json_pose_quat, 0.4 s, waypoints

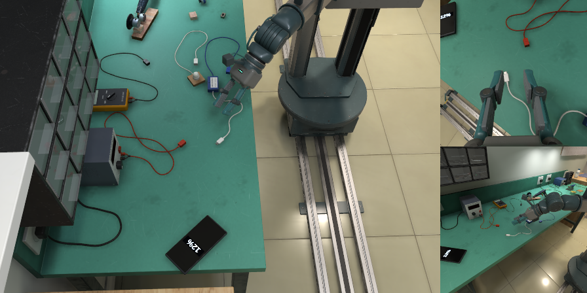R 661 -507 105, 50 -57 -65, -81 -57 -13, 30. Base. Camera 1440 -525 1074, -55 1 -83, 1 100 0
{"arm": {"position": [0.661, -0.507, 0.105], "rotation": [0.140, 0.793, -0.441, 0.395], "gripper": 0.030}, "base": [0.000, 0.000, 0.000]}

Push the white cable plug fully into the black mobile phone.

{"arm": {"position": [0.689, -0.493, 0.079], "rotation": [0.175, 0.819, -0.341, 0.427]}}
